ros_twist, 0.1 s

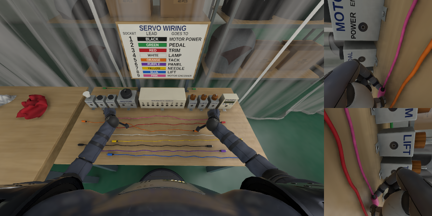R 524 -394 12, 14 -70 -70, 99 14 5, 6, tips 13 31 124, 15 62 125, 7 43 74, -10 40 66, -21 39 59. L 532 400 12, 8 70 -70, -100 6 -5, 5, tips 13 -32 125, 15 -60 126, 6 -43 74, -10 -40 66, -21 -39 60. Base. Head 0 54. Camera 121 0 698, 58 0 -81, 0 -100 0

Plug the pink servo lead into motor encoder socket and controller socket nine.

right_twist: {linear: {x: 0.000, y: 0.000, z: 0.000}, angular: {x: 0.00, y: 0.00, z: 0.00}}
right_gripper: {position: 0.000}
right_thumb: {thumb_x: 0.000, thumb_y: 0.000, thumb_z: 0.000}
right_index: {index_x: -0.003, index_y: -0.010, index_z: 0.000}
right_middle: {middle_x: 0.000, middle_y: 0.000, middle_z: 0.000}
right_ring: {ring_x: 0.000, ring_y: 0.000, ring_z: 0.000}
right_little: {little_x: 0.000, little_y: 0.000, little_z: 0.000}
left_twist: {linear: {x: 0.000, y: 0.000, z: 0.000}, angular: {x: 0.00, y: 0.00, z: 0.00}}
left_gripper: {position: 0.000}
left_thumb: {thumb_x: 0.000, thumb_y: 0.000, thumb_z: 0.000}
left_index: {index_x: 0.000, index_y: 0.000, index_z: 0.000}
left_middle: {middle_x: 0.000, middle_y: 0.000, middle_z: 0.000}
left_ring: {ring_x: 0.000, ring_y: 0.000, ring_z: 0.000}
left_little: {little_x: 0.000, little_y: 0.000, little_z: 0.000}
cmd_vel: {linear: {x: 0.000, y: 0.000}, angular: {z: 0.00}}
head: {pan: 0.00, tilt: 0.00}
